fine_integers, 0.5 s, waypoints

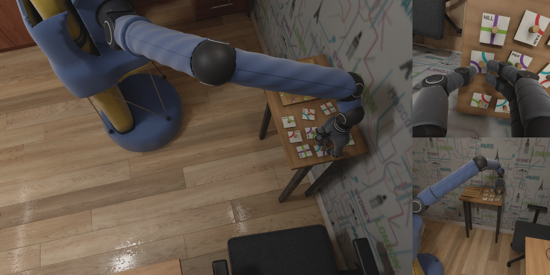R 586 -942 826, 0 0 -100, 12 99 0, 16, tips 0 -20 177, 15 19 178, -15 19 178. Base. Camera 5 -1180 1994, 14 38 -91, 89 -45 -5
58563,-94151,82599,1945,31344,-25,1649,0,-2005,17655,1517,1893,17842,-1517,1894,17842,0,0,0

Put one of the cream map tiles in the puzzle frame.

58516,-94209,81009,1937,31334,-38,0,0,-1133,17656,1517,871,17805,-1517,869,17804,5,0,0
